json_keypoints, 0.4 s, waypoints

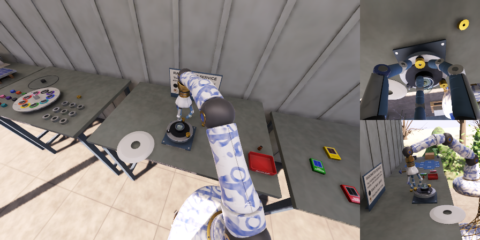R 535 311 106, -13 0 -99, -65 -75 8, 40, tips 0 -28 146, 24 14 147, -24 14 146. Base. Head 17 48. Camera 16 174 673, 64 19 -74, 29 -96 0
{"arm": {"points": [549.8, 310.7, 225.3, 554.0, 333.1, 103.8, 515.0, 288.1, 108.8], "thumb": [0.0, -28.0, 146.4], "index": [24.4, 13.9, 146.6], "middle": [-24.0, 13.7, 146.5]}, "base": [0.0, 0.0, 0.000], "head": [0.289, 0.839]}

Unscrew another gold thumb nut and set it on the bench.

{"arm": {"points": [549.4, 311.9, 223.8, 553.7, 333.9, 102.1, 514.7, 288.8, 107.3], "thumb": [0.0, -28.4, 146.4], "index": [24.2, 13.7, 146.5], "middle": [-23.9, 13.7, 146.5]}, "base": [0.0, 0.1, 0.000], "head": [0.287, 0.839]}
